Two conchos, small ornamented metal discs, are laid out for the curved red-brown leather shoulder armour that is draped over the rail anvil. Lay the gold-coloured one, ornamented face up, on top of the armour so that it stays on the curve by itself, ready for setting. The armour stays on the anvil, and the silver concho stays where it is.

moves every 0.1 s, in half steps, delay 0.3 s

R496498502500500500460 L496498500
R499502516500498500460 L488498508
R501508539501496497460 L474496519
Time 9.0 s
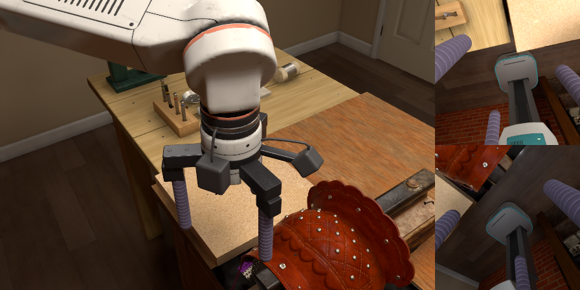C537 R500607345500600500553500415116e407536377 L463601463500600500553500415116e364541458

R503516567500494496460 L458494533
R505522591500490496460 L443490544
R507526600502490495500e498520543 L437490549
R508530602502490495500e496514530 L439492548
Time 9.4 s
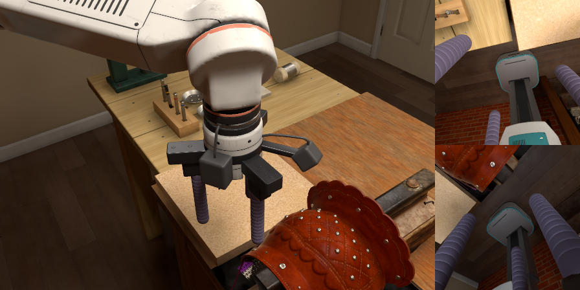C537 R501609351501600501554500416070e406536378 L460601465500600500552500415116e362540459

R510532601502490495500e497508517 L440492546
R511530599502490495500e502504508 L440490546
R509530600502488495500e506500495 L441490543
R509530600504488494500e512502492 L446492541
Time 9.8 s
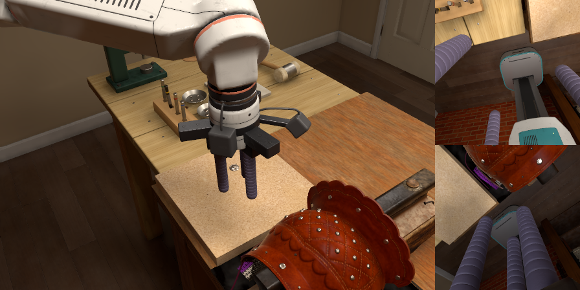C537 R503615370504600501560498420037e404539386 L448599475500600500553500415116e350534464

R509530600504490494500e516506497 L456494534
R509532600504490494500e524508500 L467494524
R511534599502490495500e528512503 L480496514
R511534599502490495500e533518504 L491498504
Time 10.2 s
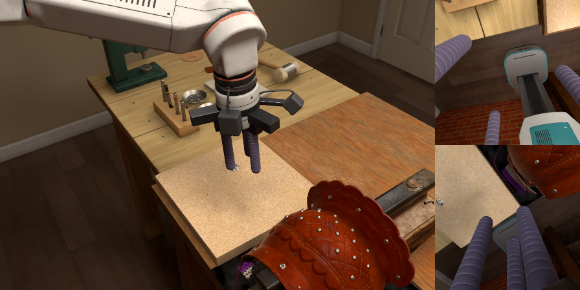C537 R506622392507600502566497425037e404539386 L436598485500600500553500415116e338530469

R510536597504490494500e533524513
R510536597504488494500e534528517
R508536598502488495500e535536528
R510538597502490495500e537540527
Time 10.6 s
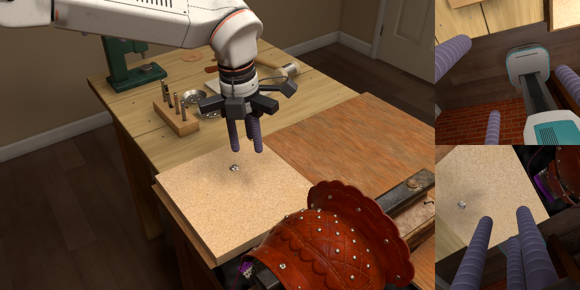C537 R508630415510599504572495431037e409541387 L432597489500600500552500415116e334529470

R510540597504490494500e539544528
R510540597504490494500e537550531
R509540595502490495500e540556530
R508542593502488495500e540564534
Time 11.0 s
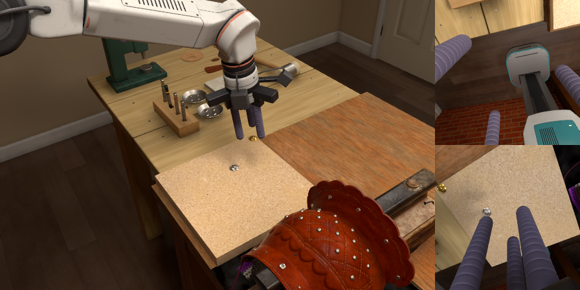C537 R511639440514599507578493437037e416548392 L432597489500600500553500415116e334529470

R510546592504488494500
R510550592504490494500
R508548584504490494500
R507546576502490495500
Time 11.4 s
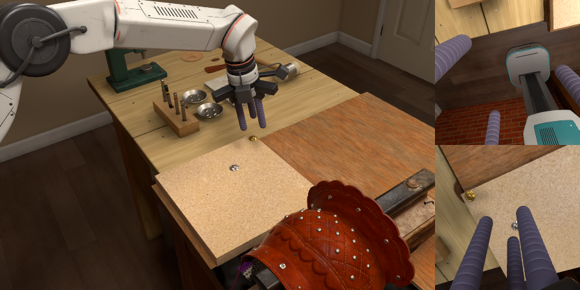C537 R514649461517598509582491444037e424560399 L432597488500600500553500415116e334529470

R506540559502492495500
R503532540502494495500
R501518522
R499506507
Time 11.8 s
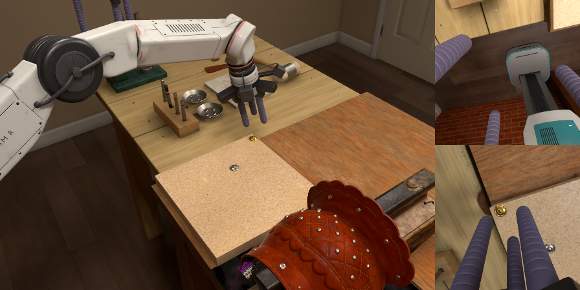C537 R516660480519598511586489450037e430577407 L432597489500600500553500415116e334529470

hold
hold
hold
hold
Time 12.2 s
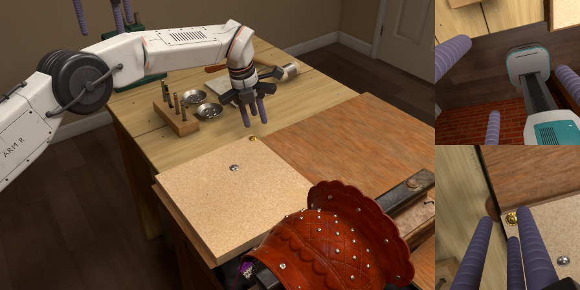C537 R516664485520597512587488451037e431585410 L432597489500600500553500415116e334529470

hold
R495496494 L498496496
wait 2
R498498496
hold
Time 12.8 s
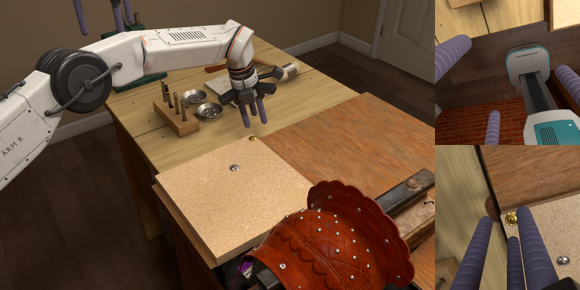C537 R516663484521597512587488452037e431584410 L432597489500600500553500415116e334529470

R501502497500500500471
R508514503
R519532507
R519546507
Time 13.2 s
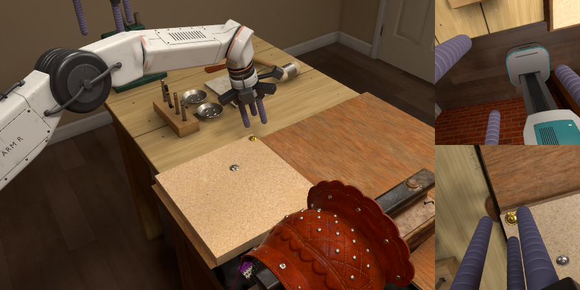C537 R516663484521597512587488452037e431584410 L432597488500600500553500415116e334529470

R511550504
R503536501
R496518497
R496504495
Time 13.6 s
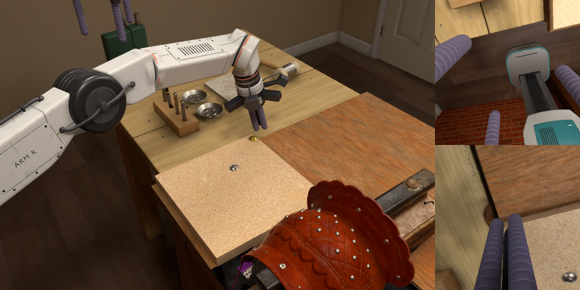C537 R520670486520597512587488452009e435595411 L432597488500600500553500415116e334529470

hold
hold
hold
hold
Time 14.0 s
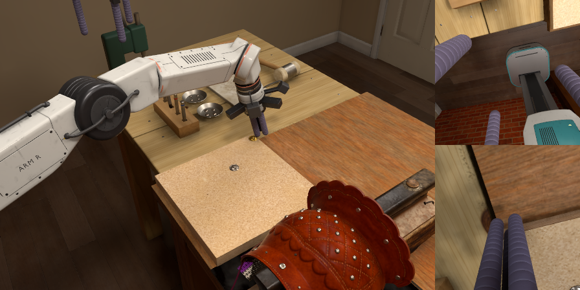C537 R520676487520597512587488452009e436599411 L431597488500600500553500415116e334529470

R495498494
hold
R493496494
hold
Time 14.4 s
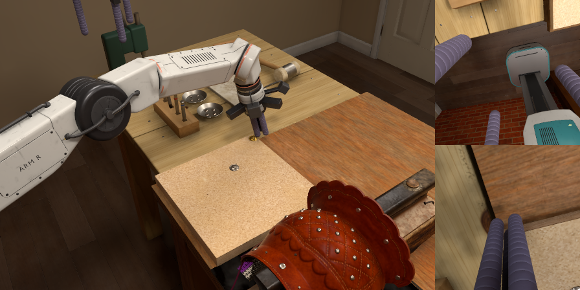C537 R521676487520597512587488452009e436600411 L432597489500600500553500415116e334529470

hold
hold
R489498492
R481498487
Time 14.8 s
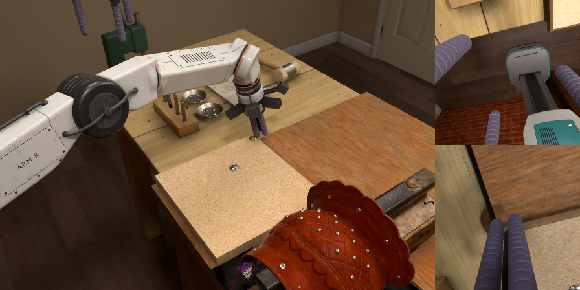C537 R520676486520597512587488452009e436598411 L432597488500600500553500415116e334529470

R476496487499500503500
R472500487498500505500
R466502483494500507500
R457502478493500510500
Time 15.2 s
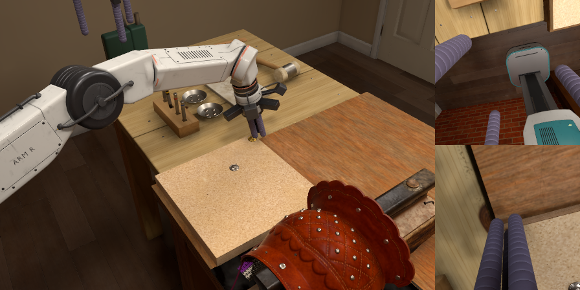C537 R518676485520597512587488452009e434593411 L432597488500600500553500415116e334529470

R451500476494500511500e497476493
R450500477494500511500e503478488 L496498497
R460500481495500509500e506488489
R472500487496500506500e510500493
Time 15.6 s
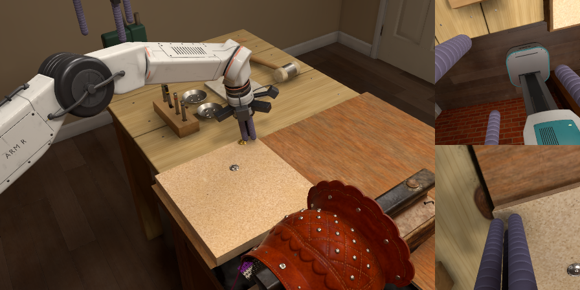C537 R511676482515598509587491452009e431587411 L432597489500600500553500415116e334529470

hold
hold
R498498496
hold
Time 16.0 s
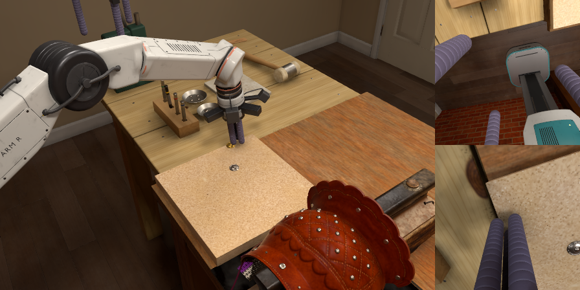C537 R503676479509599506588495452009e431581409 L431597488500600500553500415116e334529470

hold
R498490496498488501527
R496482495497476504500
R488480492495468504500
R479486488495464504500
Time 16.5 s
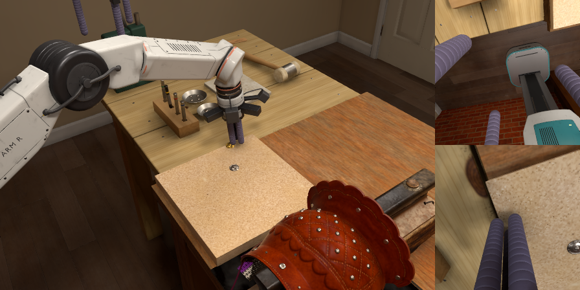C537 R503676479509599506588495452009e431581408 L431597488500600500553500415116e334529470

R476496487494464505500
R481502487494464505500
R486510489495466504500
R492514493495470504500
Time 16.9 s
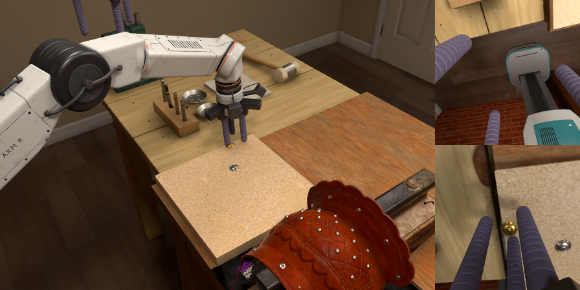C537 R502673478506600504595496470036e432579407 L432597488500600500553500415116e334529470

R496514495497480504500
R496508497
R497502499500498500500
hold
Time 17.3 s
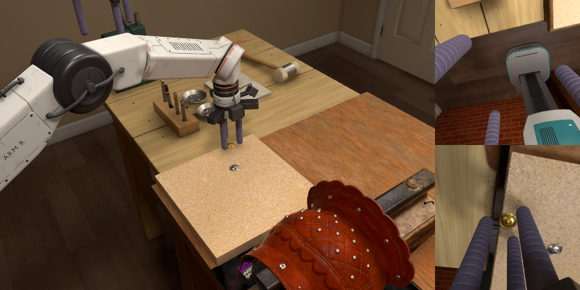C537 R498675476501600501600499496036e434581406 L431597488500600500553500415116e334529470

hold
hold
R496504502489500494500
R494508505476500487500
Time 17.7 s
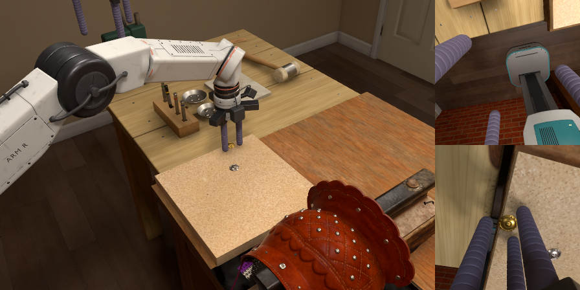C537 R498676476500600500600500503037e434582406 L431597488500600500553500415116e334529470

R493510508472500482500
R494506505475500483500e486562535
R496504502486500489484e497542517
hold
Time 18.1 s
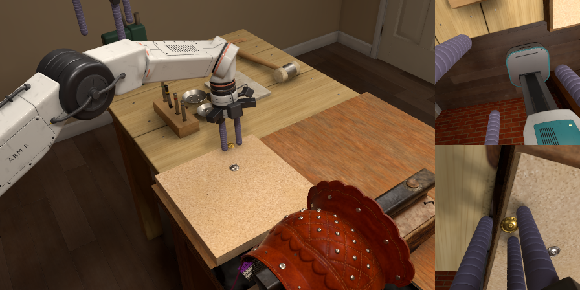C537 R498677477507599488600494504037e432586410 L432597488500600500553500415116e334529470

R498500496
hold
hold
R496504497500500500497
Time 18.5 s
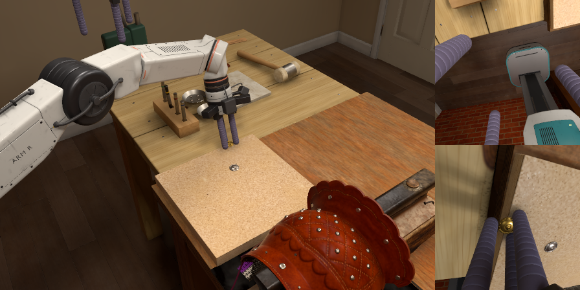C537 R497678477514597479599487504024e429593415 L431597488500600500553500415116e334529470

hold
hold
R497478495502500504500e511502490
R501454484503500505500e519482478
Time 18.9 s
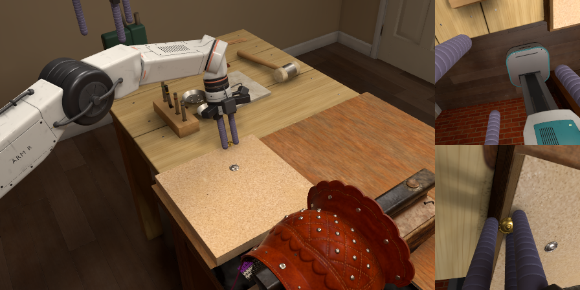C537 R497678477514597478599487505023e429593415 L431597488500600500553500415116e334529470

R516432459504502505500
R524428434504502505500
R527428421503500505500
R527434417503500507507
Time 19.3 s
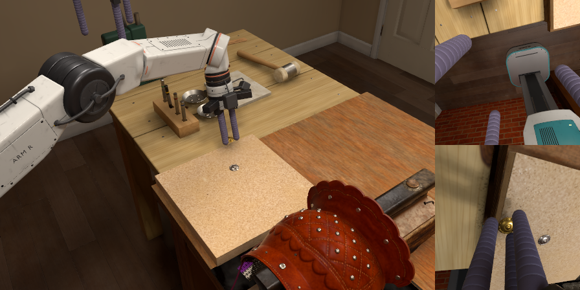C537 R498672475512597479599489504024e431590413 L432597489500600500553500415116e334529470

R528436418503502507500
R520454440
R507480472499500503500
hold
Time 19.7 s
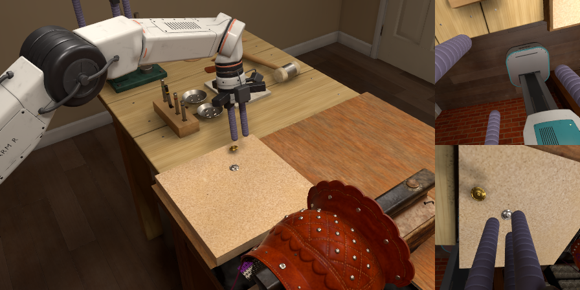C537 R505656459508598483600493503021e434573401 L431597488500600500553500415116e334529470

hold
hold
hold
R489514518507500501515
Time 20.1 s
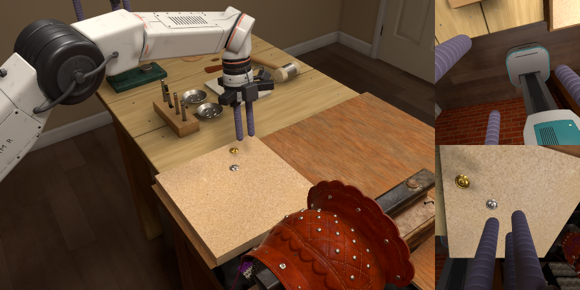C537 R507652453506598483600495503021e435568395 L432597488500600500553500415116e334529470

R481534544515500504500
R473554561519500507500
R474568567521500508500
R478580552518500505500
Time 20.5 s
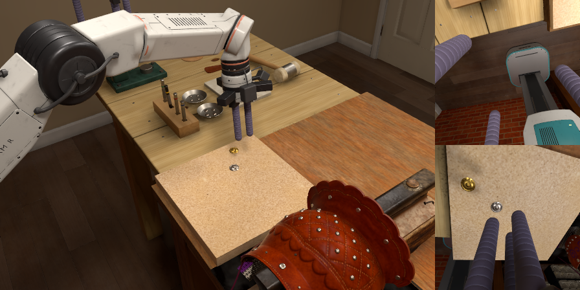C537 R505655457505599486600495503025e435569395 L431597488500600500553500415116e334529470

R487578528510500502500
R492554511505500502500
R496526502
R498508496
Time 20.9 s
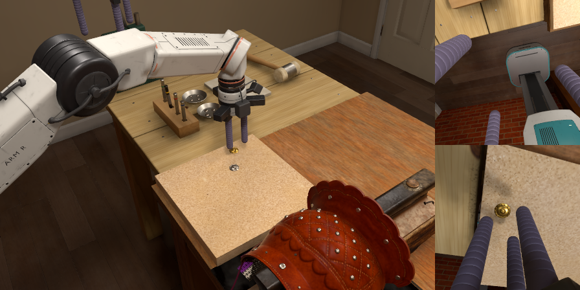C537 R501669468501600498600500503036e438576399 L432597489500600500553500415116e334529470

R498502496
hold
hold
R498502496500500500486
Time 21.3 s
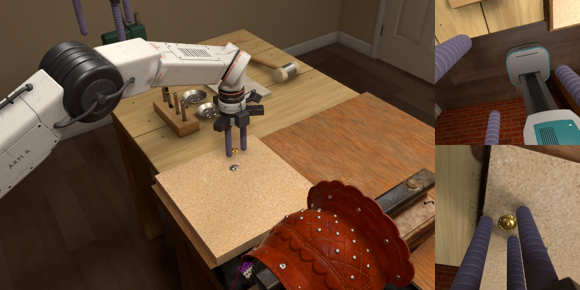C537 R500676470500600500600500502036e439580400 L431597488500600500553500415116e334529470

hold
hold
hold
R496502500
R490502511
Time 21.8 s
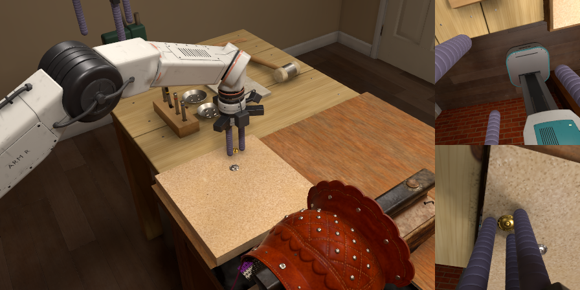C537 R500676470500600500600500502023e439579399 L431597488500600500553500415116e334529470

R484500523
R481500525
R481500522
R490500511 L497498499
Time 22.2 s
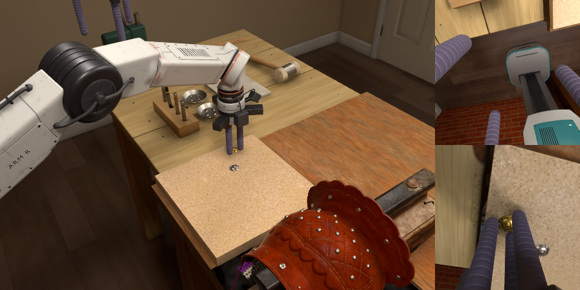C537 R500676472500600500600500502023e439580400 L432597488500600500552500415116e334529470

hold
hold
hold
R496500497500500500513
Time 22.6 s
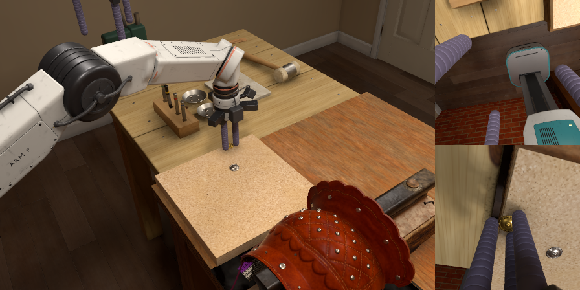C537 R497676476500600500600500503022e437582403 L431597489500600500553500415116e334529470

hold
hold
hold
hold
R500500496
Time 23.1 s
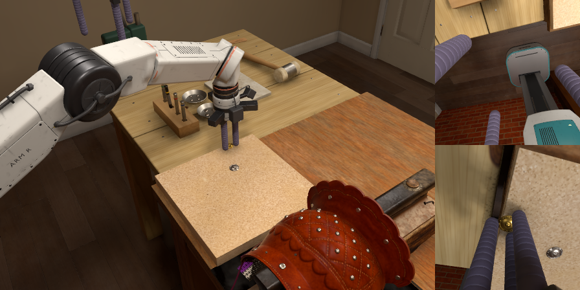C537 R497676476500600500600500503023e437582403 L432597488500600500553500415116e334529470

R500502496499500498500
R497504499489500492500
R495508504478500486500
R494508505473500484500
R495506503473500484485
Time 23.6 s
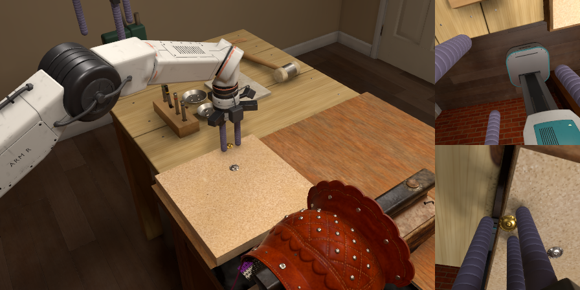C537 R497676476501600499600500503035e437582403 L431597488500600500553500415116e334529470

R496504502484500490500
hold
hold
R496502497500498500500
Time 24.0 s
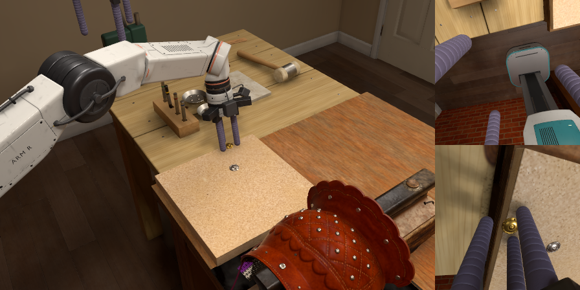C537 R497678476511597481599489503036e431590413 L432597488500600500552500415116e334529470

R493504503497498499500
R490504507496500497500
R492506506490500493500e501546511
R496510500485500492500e498560514
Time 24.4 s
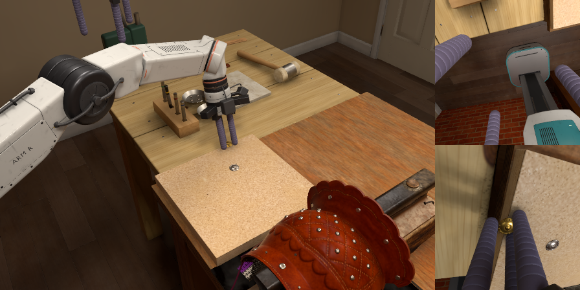C537 R497678477514597478599487504024e430591414 L431597488500600500553500415116e334529470

hold
R499508498499500498500
hold
hold
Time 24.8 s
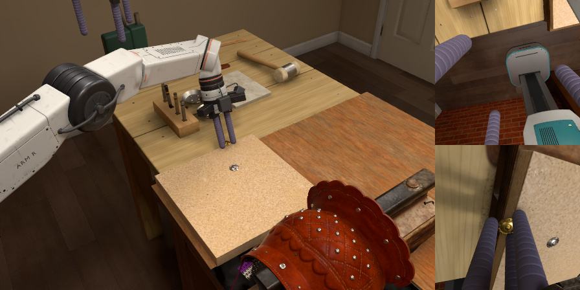C537 R496678478518594471598483506024e429598417 L431597488500600500553500415116e334529470

R500490491504500503500
R507476481506500504500
R519464465509500505500
R523464454509500505500
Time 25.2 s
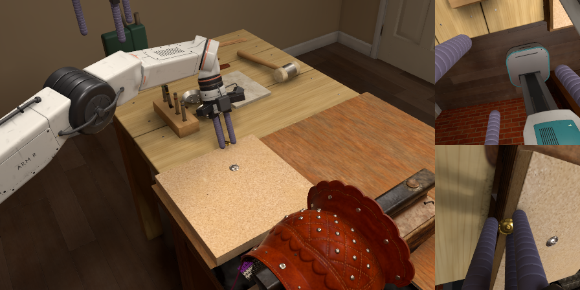C537 R496678478519593470598482506024e429599417 L431597488500600500553500415116e334530470

R513476467
R503490488
hold
R497500499
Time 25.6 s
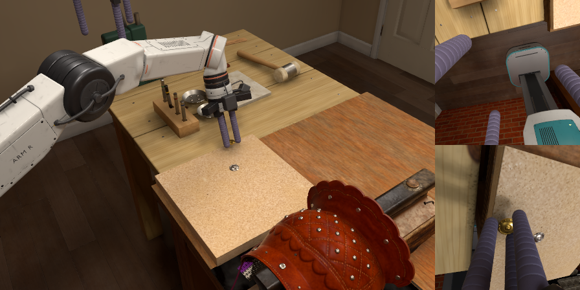C537 R500673472516595475599485505024e431587411 L432597489500600500553500415116e334529470

hold
R498496492
R506488475501500502500
R514476454502500504500
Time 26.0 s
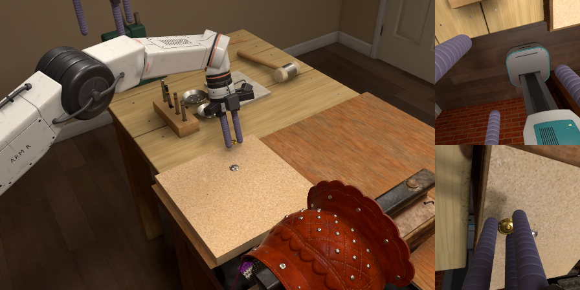C537 R500672471516596475599485505024e432586410 L432597489500600500553500415116e334529470

R521464431505500506500
R525458416505502506500
R528454410503502507500
R528452410503500507500
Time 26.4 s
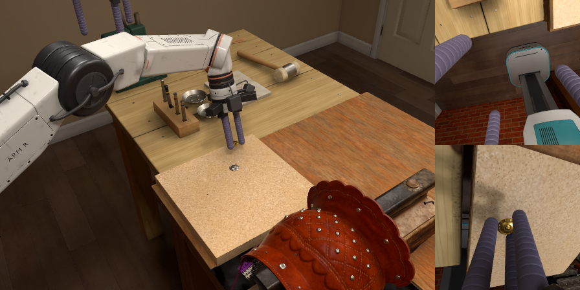C537 R502669466515596476599486505024e433581407 L431597489500600500553500415116e334529470

R527452410503500507500
R528452412503502507500
R528452412503502507500
R528450412504500509500
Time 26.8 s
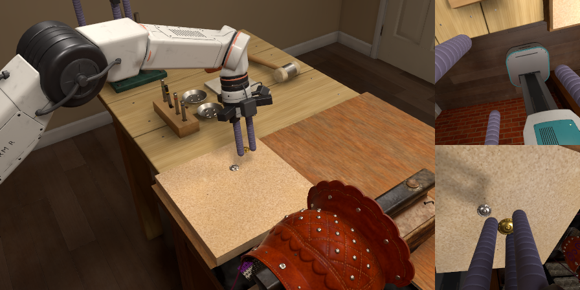C537 R508660447510597479599491504024e437567392 L431597488500600500553500415116e334529470

R527450410502500508500
R527452410502500508500
R528452412503500507500
R528452412503502507500
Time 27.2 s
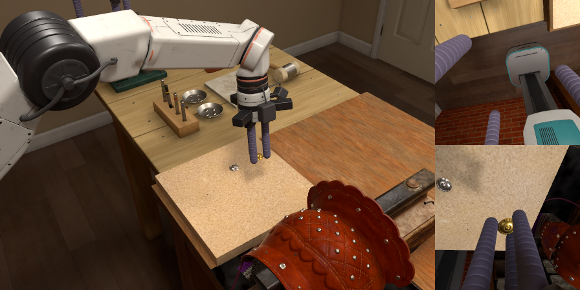C537 R515649428504598483600496503024e440559377 L432597488500600500553500415116e334529470

R526452413503502507500
R528454412503500507500
R528456412503500507500
R528458412503502505500
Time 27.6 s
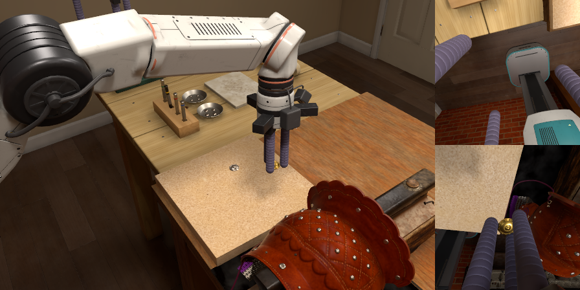C537 R521639408498599486600502503024e442556363 L432597488500600500553500415116e334529470

R527460410503500505500
R527464410503500507500
R527472415503500507500
R522482424503500505500
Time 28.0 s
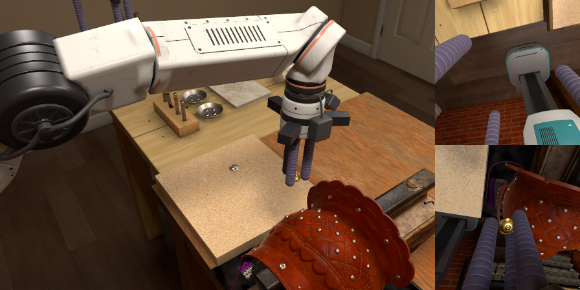C537 R527631391494599489600507503024e444556351 L432597488500600500553500415116e334529470

R517492441502500504500
R509498458
R501500479
hold
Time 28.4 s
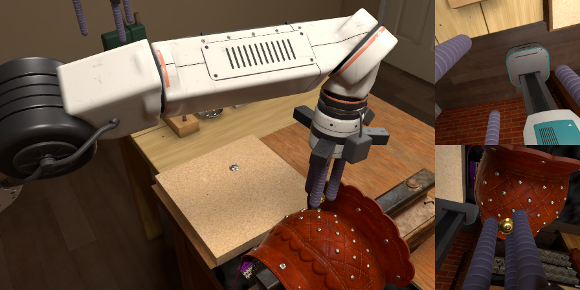C537 R535624370488599492599512503024e448560343 L432597488500600500553500415116e334529470

R496496502
hold
R496500500
R498514501
